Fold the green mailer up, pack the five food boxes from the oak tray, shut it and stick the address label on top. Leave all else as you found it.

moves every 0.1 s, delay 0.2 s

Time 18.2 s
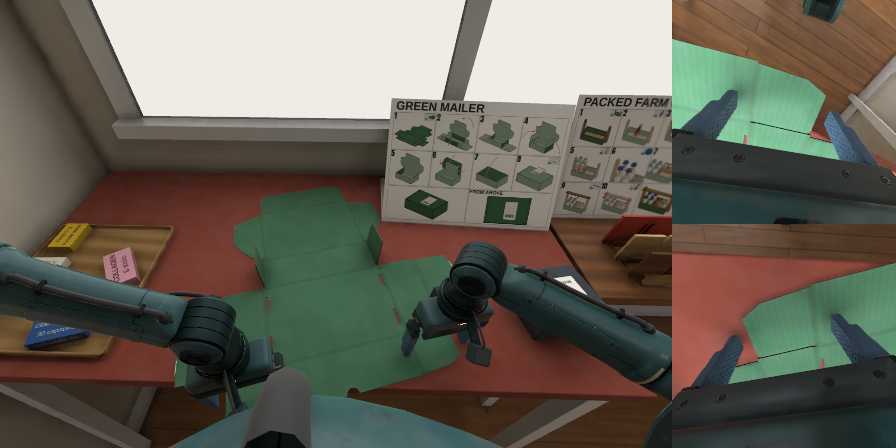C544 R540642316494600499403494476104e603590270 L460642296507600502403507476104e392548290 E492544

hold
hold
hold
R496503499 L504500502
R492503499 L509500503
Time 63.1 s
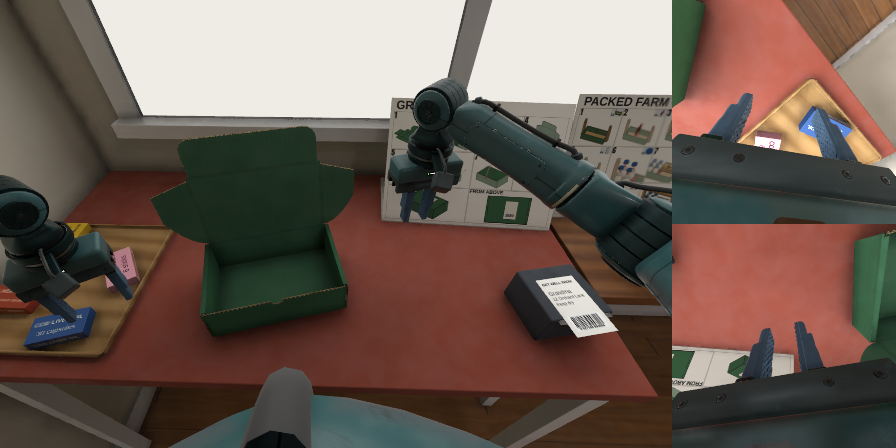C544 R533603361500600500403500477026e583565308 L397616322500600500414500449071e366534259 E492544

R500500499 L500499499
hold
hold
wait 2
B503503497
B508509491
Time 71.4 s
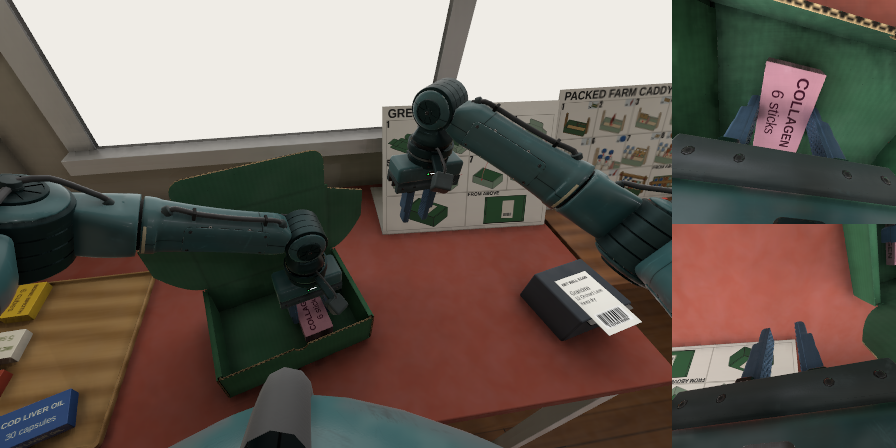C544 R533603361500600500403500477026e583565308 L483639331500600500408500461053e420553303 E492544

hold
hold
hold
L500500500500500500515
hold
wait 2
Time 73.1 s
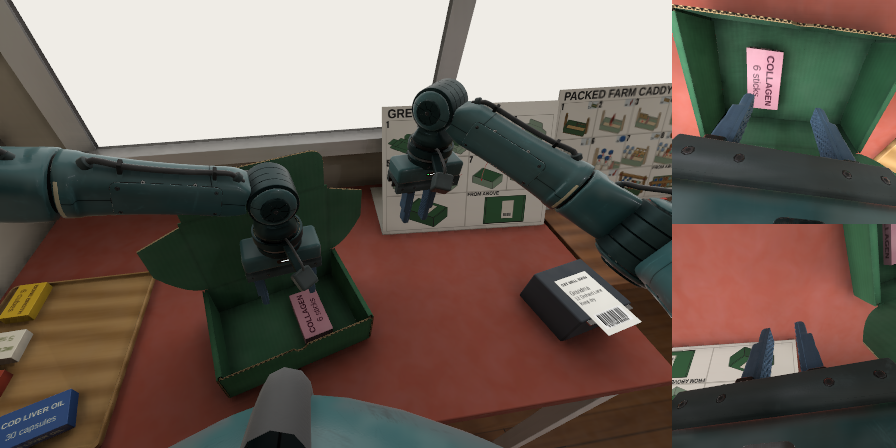C544 R533603361500600500403500477026e583565308 L472616326500600500403500475068e406539299 E492544

L451500478499521500500
L451500478499521500500
L451501477499521500500
L451501477500521501500
L452503477500522501500
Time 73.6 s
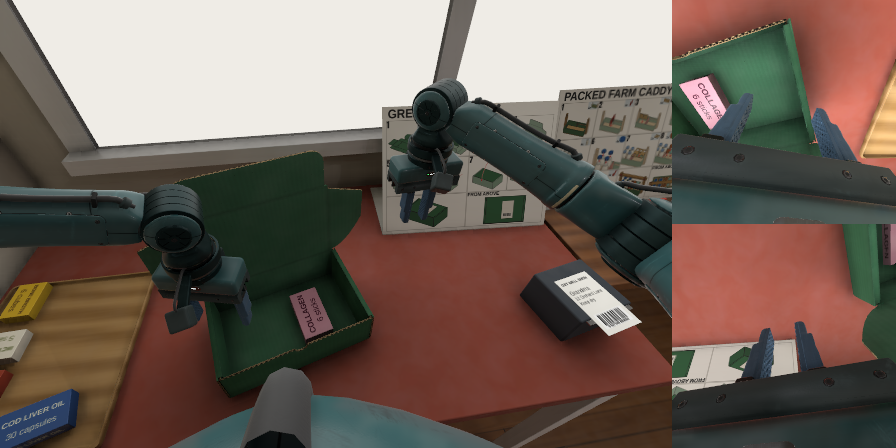C544 R533603361500600500403500477026e583565308 L447616315501600500401501513071e383536283 E492544

L452506478500522500500
L451509478499521500500e475503451
L452510478499521500500e479502451
L453510479500522500500
L452510478500522500500
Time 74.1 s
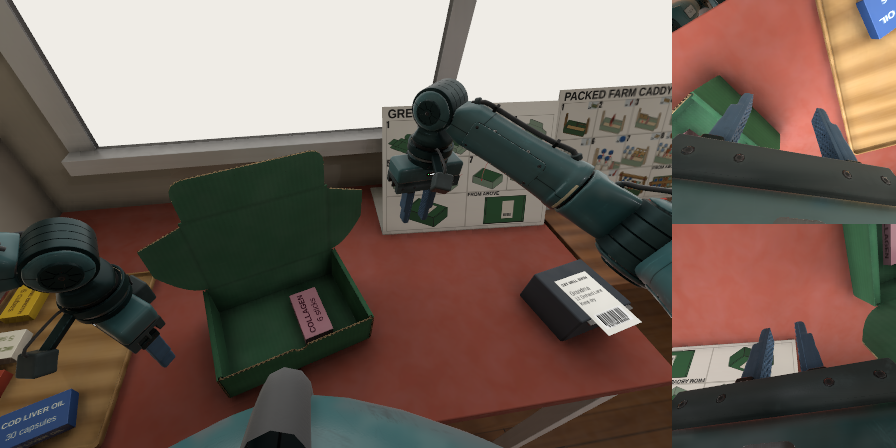C544 R533603361500600500403500477026e584565308 L421618303500600500413500550071e366537259 E492544

L452511478500522500500
L452510479500521501500
L452510479500521501500
L451510478500522500500
L462508483500518500500
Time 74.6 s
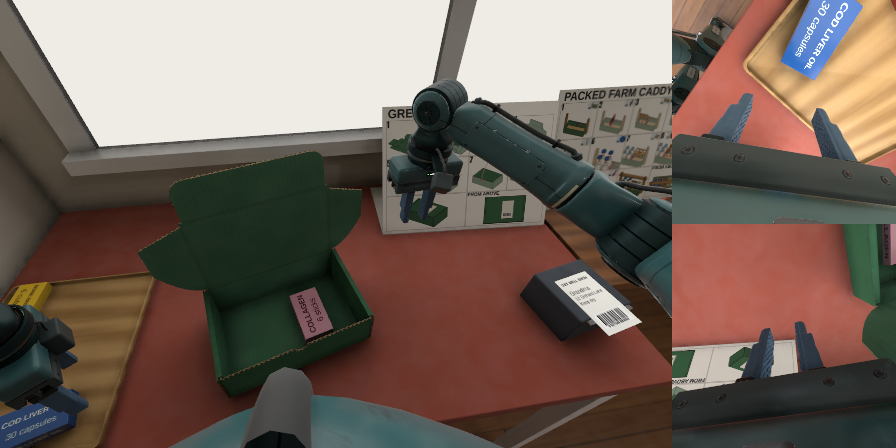C544 R533603361500600500403500477026e584565308 L396624292501600500438500579071e359540232 E492544

L481504491
hold
hold
hold
hold
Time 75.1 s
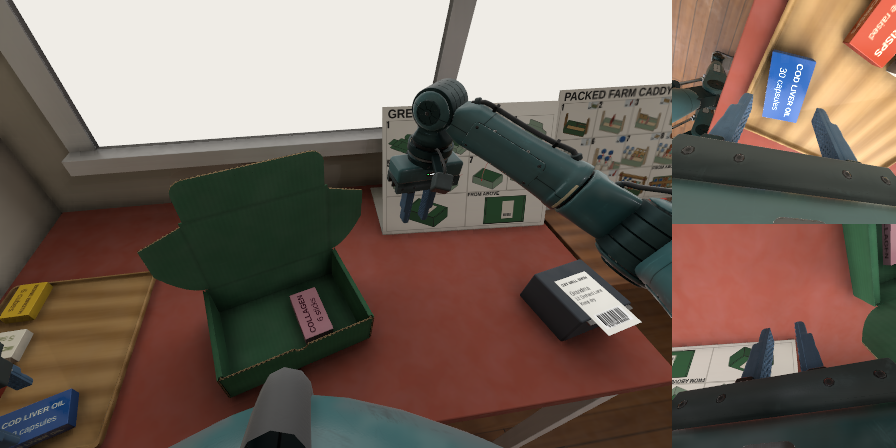C544 R533603361500600500403500477026e583565308 L381627285500600500458500591071e360542219 E492544

L497514500
L495527500500499500500
L496532499
L498527499
L500517500
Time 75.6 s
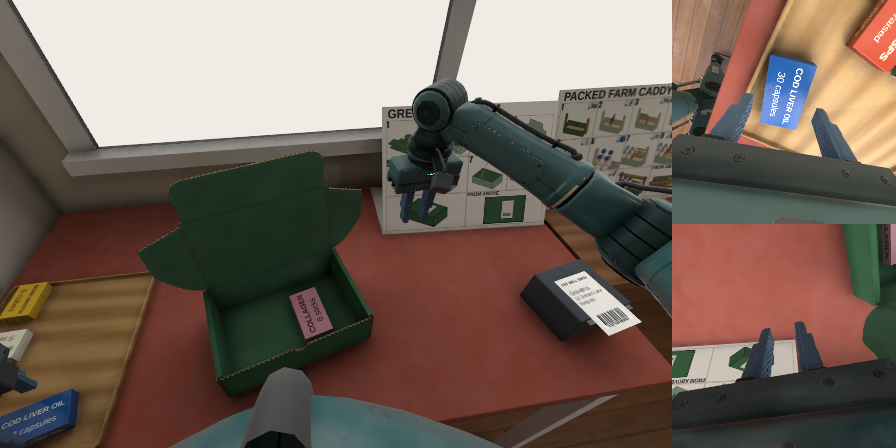C544 R533603361500600500403500477026e583565308 L380632285500600500458500591071e359542222 E492544

L500508500
hold
hold
L500502500
L500502500500500500460
L500502500500500500460
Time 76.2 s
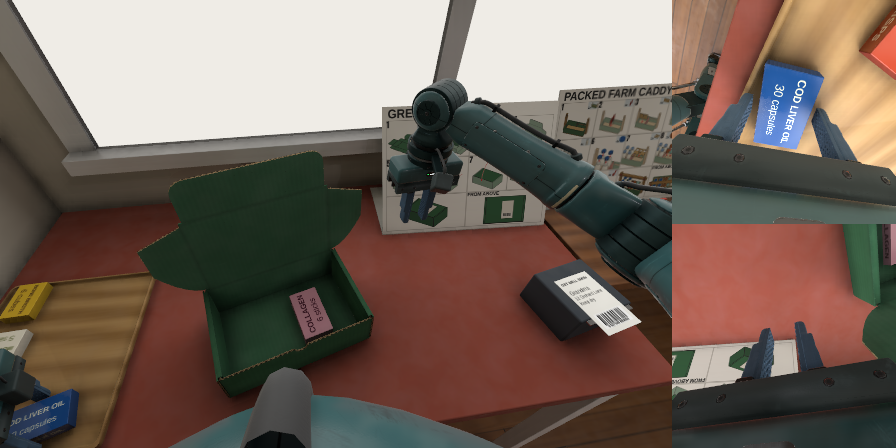C544 R532603361500600500403500477026e583565308 L379640285500600500457500590071e359543226 E492544

L499502501501500501460
L499503500501500500460
L499503500501500500490
L499503501501499500490
L499503500501499501490
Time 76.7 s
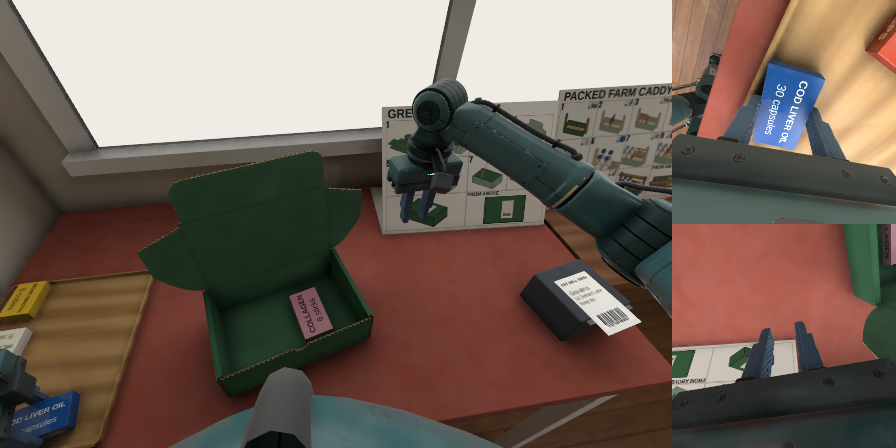C544 R532603361500600500403500477026e583565308 L379640285501600499458501591053e359543227 E492544

L499502500501499501490
hold
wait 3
L499484501
L503467503501498500500
L518464508500491500500
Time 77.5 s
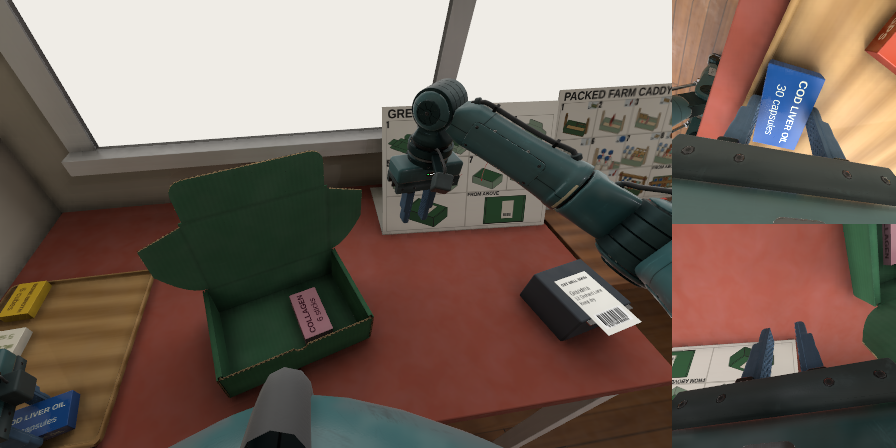C544 R532603361500600500403500477026e583565308 L380640285500600500458500591053e359543227 E492544

L534474515500482500500
L544483521499476500500
L548488522500474500500
L550490521500473500500
L550490521500473500500
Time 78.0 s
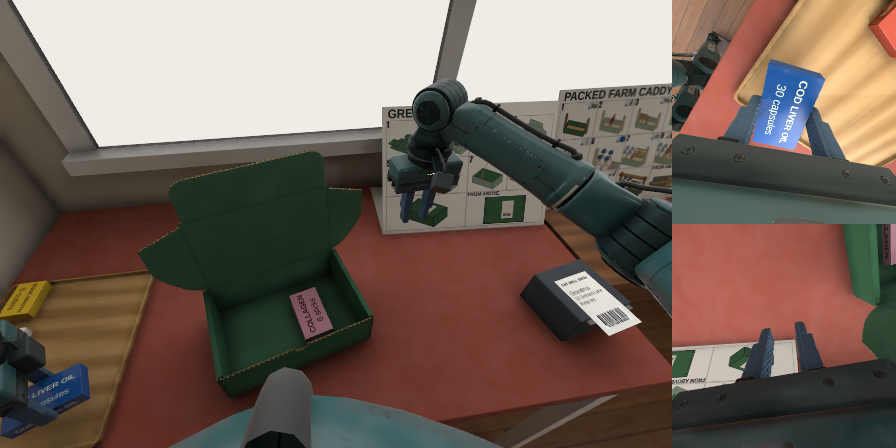C544 R533603361500600500403500477026e583565308 L391626291500600500438500579053e359542229 E492544

L549490522500473500500
L549490523500473500500
L549490523500473500500
L549490522500473499500e523498549
L549491522501473500500e527496548
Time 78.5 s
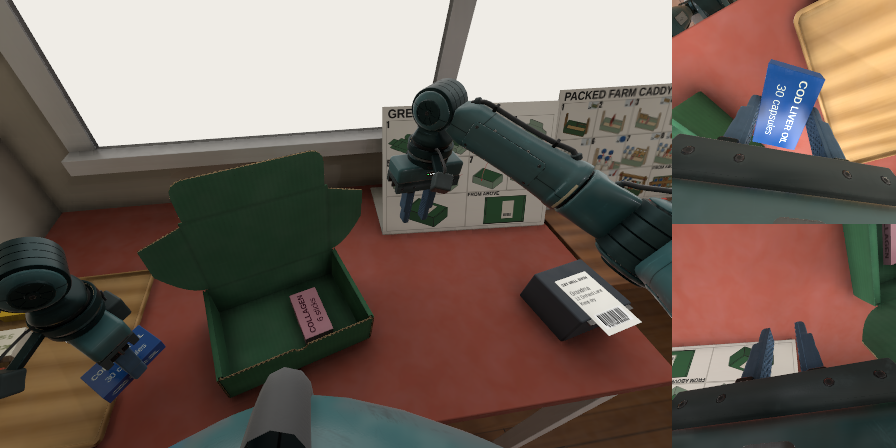C544 R533603361500600500403500477026e583565308 L417621302499600500409499542053e364541255 E492544

L549490523501473500500
L549491523500473500500
L549493522500473500500
L549497522501473500500
L546504521501474500500e539504532
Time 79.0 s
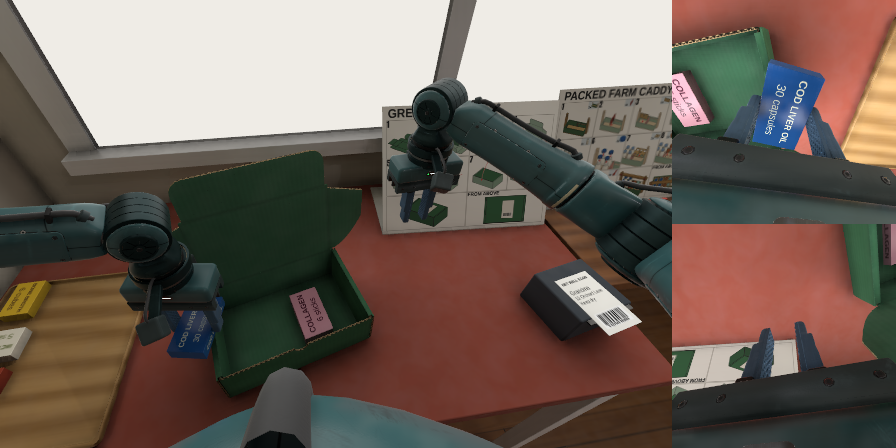C544 R533603361500600500403500477026e583565308 L443616313500600500400500494053e379540280 E492544

L531523514501483500500
L515542507500493499500
L504552502500498499500
L499549500
L499533499
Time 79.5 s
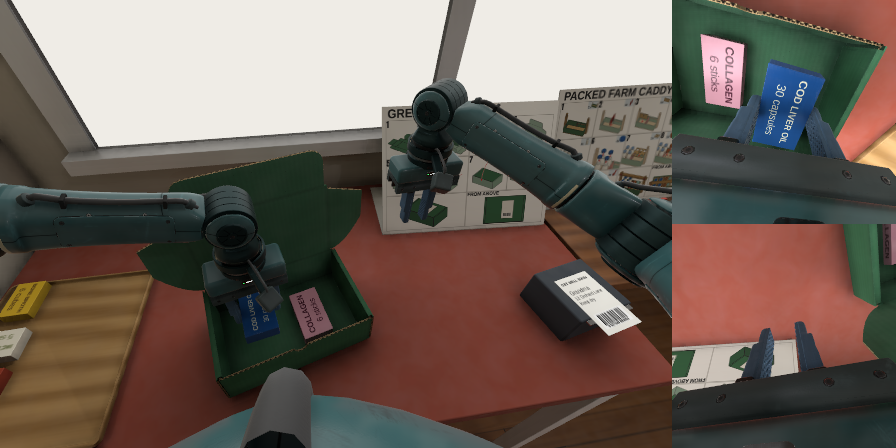C544 R532603361500600500403500477026e583565308 L462624322500600499408499461053e396547294 E492544

L499517499
L499508500
L500506500
L500504500
hold
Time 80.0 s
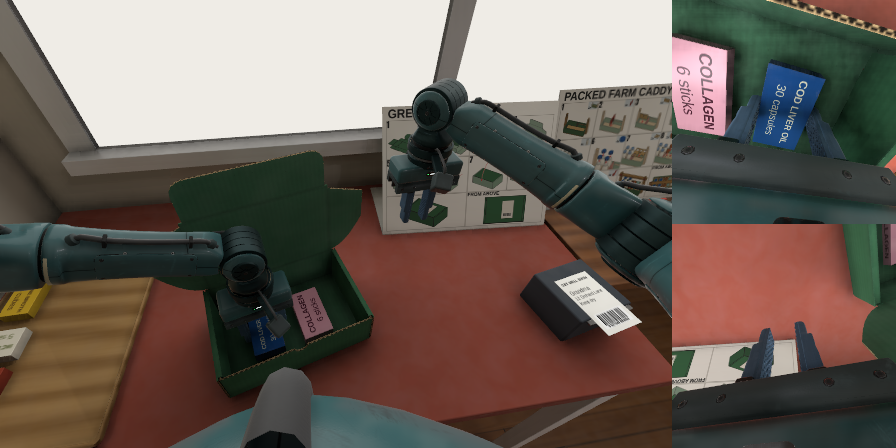C544 R533603361500600500403500477026e583565308 L462639322500600500408500460053e399556294 E492544

hold
hold
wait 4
L500501500500500500515
hold
hold
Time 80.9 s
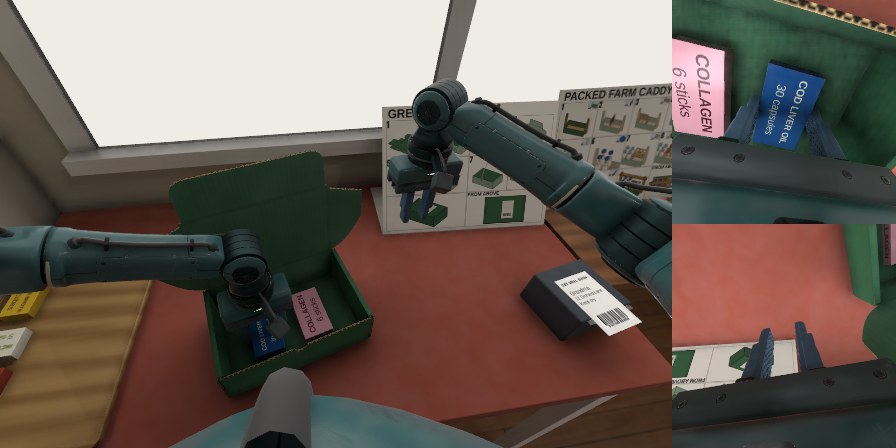C544 R533603361500600500403500477026e583565308 L462640322500600500408500460053e399556294 E492544

L500500500
L500488500e498491501
L500467500e494479501
L499451500e492472500
L498447499e489472497
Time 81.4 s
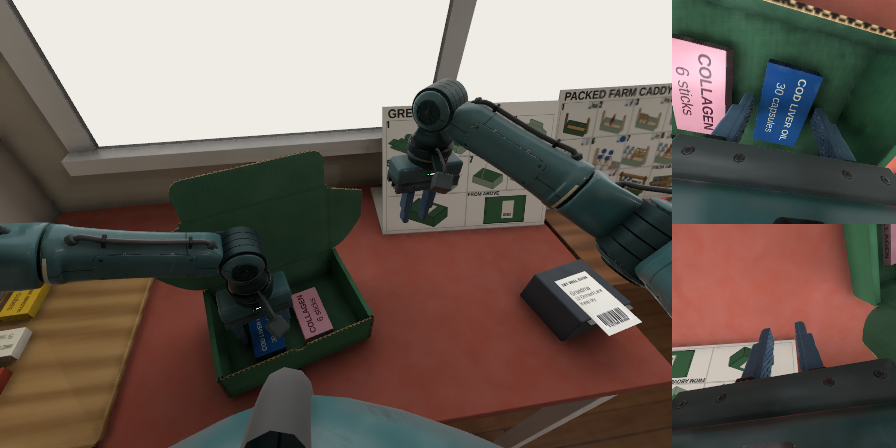C544 R533603361500600500403500477026e584565308 L462637322500600500408500460068e398555294 E492544

L487457494500497500500e483475491
L470474487500490500500
L457489481499485500497
L452497479499484500500
L451500478499484500500
